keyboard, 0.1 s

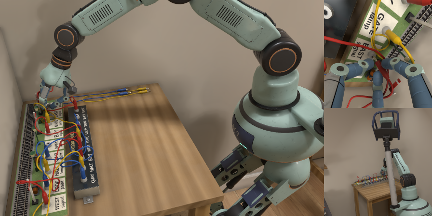R -374 539 836, -43 90 -9, -86 -43 -26, 16, tips 0 -16 146, 14 8 147, -14 8 147. Base. Camera 612, 0 55 83, 100 0 0

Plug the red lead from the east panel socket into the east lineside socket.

> a1 k2 l1 middle -1 1 0
